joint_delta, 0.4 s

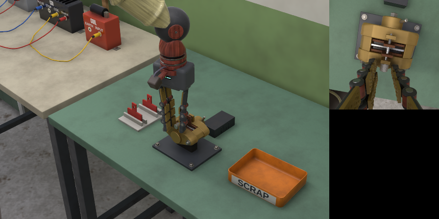R joints 11 29 25 79 0 47 -46, 669 -126 959, 0 0 -100, 57 -82 0, 25. Torso joints 264. Camera 230 -1146 1752, 31 77 -56, 92 -40 -4

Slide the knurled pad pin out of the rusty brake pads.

R500501500499500501500475
